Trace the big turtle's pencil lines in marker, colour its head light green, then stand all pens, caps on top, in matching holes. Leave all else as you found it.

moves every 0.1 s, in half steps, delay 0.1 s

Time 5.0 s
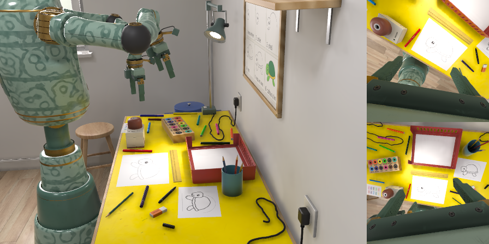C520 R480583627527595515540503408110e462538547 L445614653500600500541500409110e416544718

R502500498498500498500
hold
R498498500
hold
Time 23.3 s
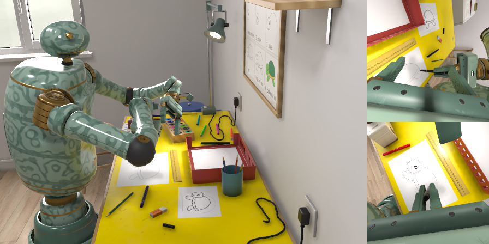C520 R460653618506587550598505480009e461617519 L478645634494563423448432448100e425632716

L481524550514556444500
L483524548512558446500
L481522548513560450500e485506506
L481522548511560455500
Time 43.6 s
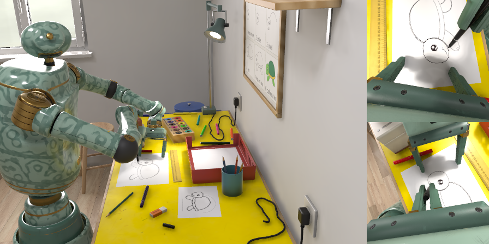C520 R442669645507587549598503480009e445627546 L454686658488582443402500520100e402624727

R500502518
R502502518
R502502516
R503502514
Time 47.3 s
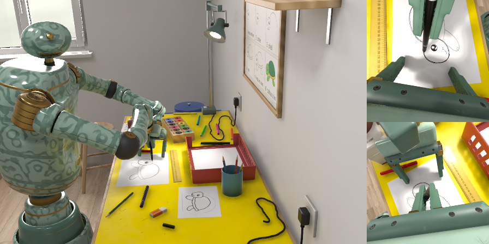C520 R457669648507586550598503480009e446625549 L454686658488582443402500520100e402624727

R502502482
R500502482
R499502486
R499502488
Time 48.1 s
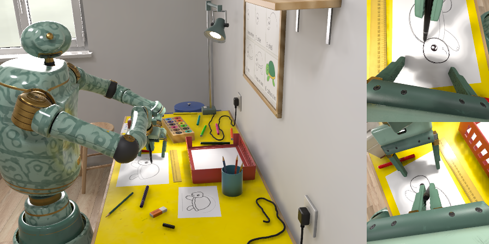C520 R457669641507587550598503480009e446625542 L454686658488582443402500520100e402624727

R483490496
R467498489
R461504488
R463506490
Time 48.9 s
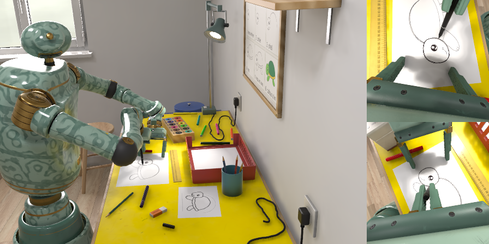C520 R448669638507587550598503480009e445626539 L454686658488582443402500520100e402624727

R496502484
R496502482
R498502480
R497502476
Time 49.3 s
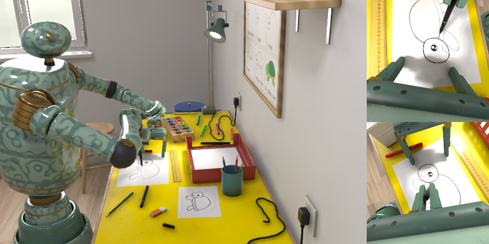C520 R447669635507586550598503480009e445626536 L454686658488582443402500520100e402624727

R497502474
R499502474
R499502474
R501502474
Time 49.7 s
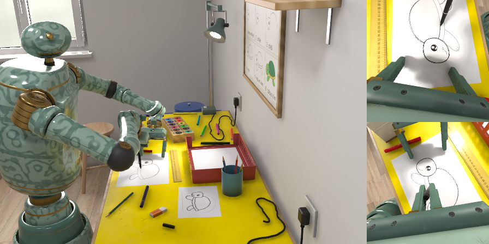C520 R446669629507586550598503480009e444626530 L454686658488582443402500520100e402624727

R501502476
R503502475
R503502475
R503502475
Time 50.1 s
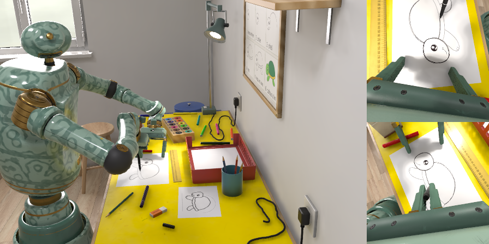C520 R446669624507586550598503480009e443626525 L454686658488582443402500520100e402624727

R502502486
R502502496
R502502500
hold
R502502498
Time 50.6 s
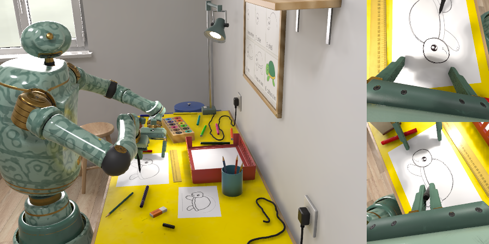C520 R447669621507586550598503480009e442625521 L454686658488582443402500520100e402624727

R505502489
R506502481
R507502475
R507502475
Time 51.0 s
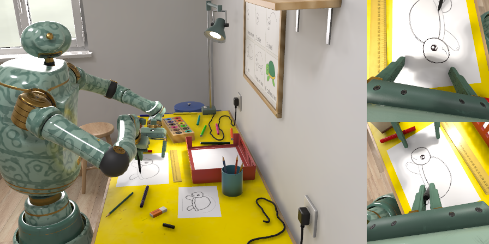C520 R447669618507586550598503480009e441625519 L454686658488582443402500520100e402624727

R509502475
R510502477
R510502479
R510502479
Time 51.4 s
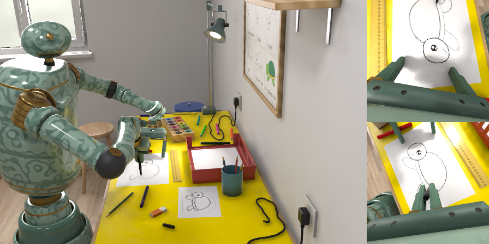C520 R449669613507586550598503480009e440624514 L454686658488582443402500520100e402624727

R510502481
R510502485
R509502487
R507502489
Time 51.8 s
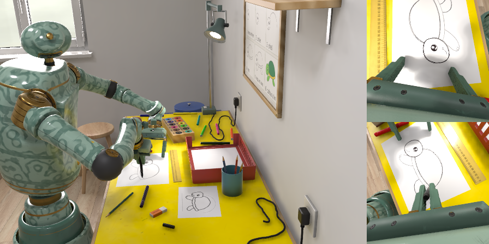C520 R450669609507586550598503480009e438623510 L454686658488582443402500520100e402624727

R503502490
R501502492
R499502494
R499502494
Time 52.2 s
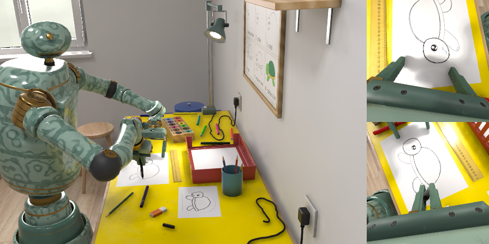C520 R451669607507586550598503480009e437622508 L454686658488582443402500520100e402624727

R498502496
R496502498
R494502501
R494502501
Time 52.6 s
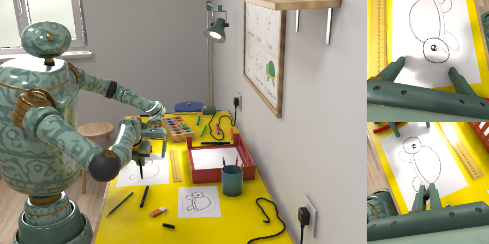C520 R450669606508586550598503480009e437622507 L454686658488582443402500520100e402624727

R492502503
R492502505
R493502507
R493502507
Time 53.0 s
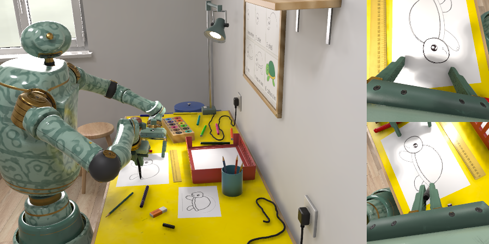C520 R449669606508587549598503480009e437622507 L454686658488582443402500520100e402624727

R495502509
R495502513
R494502515
R494502519
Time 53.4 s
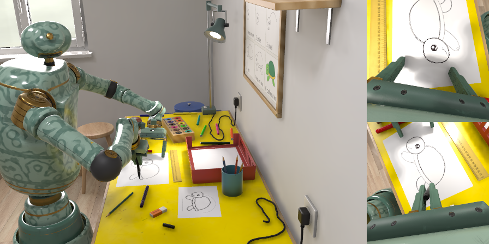C520 R447669608507587549598503480009e438623509 L454686658488582444402500520100e402624727

R494502521
R492502523
R493502525
R493502527
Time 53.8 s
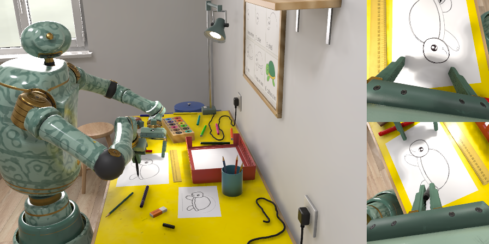C520 R445669612507587549598503480009e439624513 L454686658488582444402500520100e402624727

R495502527
R495502527
R497502526
R497502526
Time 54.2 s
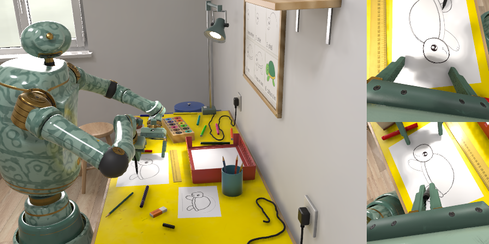C520 R444669618507587549598503480009e441625518 L454686658488582444402500520100e402624727

R497502526
R499502526
R499502528
R499502526
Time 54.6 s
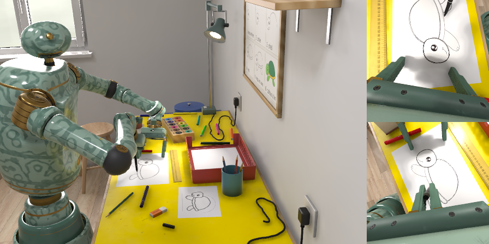C520 R443669624507587549598503480009e443626524 L454686658488582444402500520100e402624727

R501502526
R501502528
R501502528
R501502528
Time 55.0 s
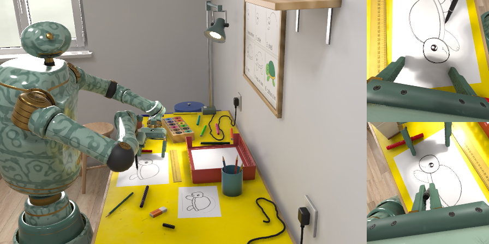C520 R443669629507587549598503480009e444626530 L454686658488582444402500520100e402624727

R503502526
R505502526
R507502525
R507502523
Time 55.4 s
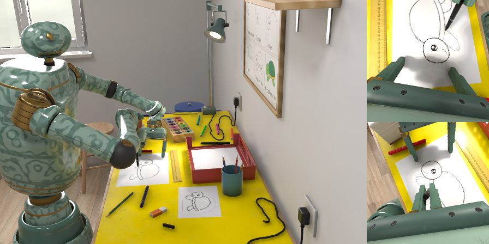C520 R443669635507587549598503480009e445626535 L454686658488582444402500520100e402624727

R506502521
R508502517
R507502513
R505502512
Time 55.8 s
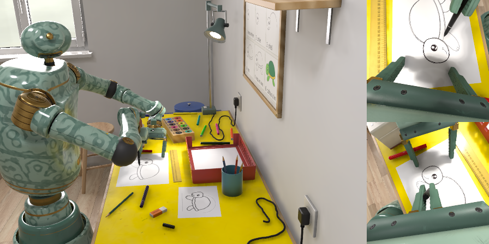C520 R445669639507587549598503480009e445626540 L454686658488582444402500520100e402624727

R505496508
R503490506
R500492516
R501500528
